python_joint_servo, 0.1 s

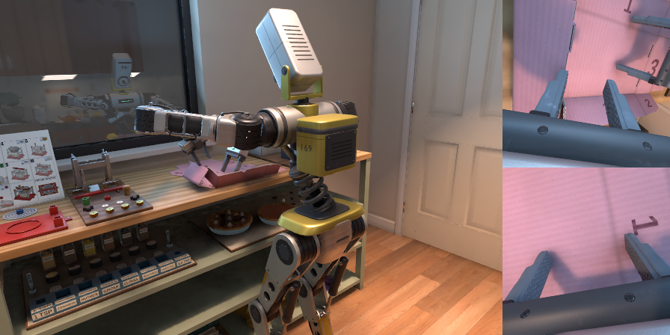R joints 70 20 -74 67 92 -69 -49, 539 -9 18, 1 51 -86, 100 -1 0, 90. L joints 102 48 -106 97 112 -58 42, 492 141 113, 12 -46 -88, -2 -89 46, 44. Torso joints 417. Base. Camera -765 778 453, 79 -55 -27, -58 -81 -4
right.servo_j([1.226, 0.346, -1.294, 1.172, 1.612, -1.211, -0.855])
right.gripper.move(0.090)
left.servo_j([1.784, 0.841, -1.844, 1.690, 1.962, -1.018, 0.741])
left.gripper.move(0.044)
torso.move(0.417)
base.move(0.000, 0.000, 0.000)

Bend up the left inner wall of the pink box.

right.servo_j([1.206, 0.333, -1.312, 1.155, 1.594, -1.195, -0.868])
left.servo_j([1.855, 0.786, -1.847, 1.652, 1.994, -1.105, 0.768])
torso.move(0.416)
